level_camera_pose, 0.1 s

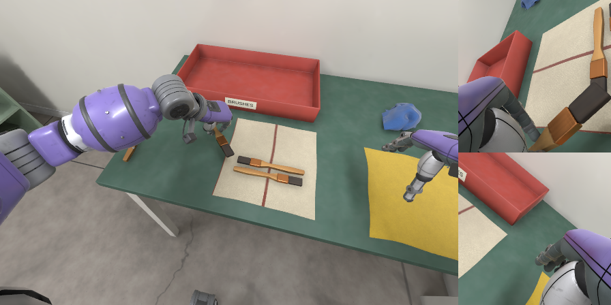R 357 365 211, 0 100 0, 12 0 99, 96, tips 15 -12 123, 21 106 124, 4 106 125, -13 107 122. L -38 462 404, -13 96 24, -90 -1 -44, 5, tips 15 -34 124, 16 -62 125, 6 -45 63, -10 -43 56. Base. Head 15 55. Camera 548, 0 82 57, 100 0 0
R589591303500600500512500599096t500500500i500500500m500500500r500500500 L490615351487596524410499456005t500500500i500500500m500500500r500500500 B500500500 E500500

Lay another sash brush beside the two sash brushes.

L500615346483596521419499441000t502482494i503518493r500501500
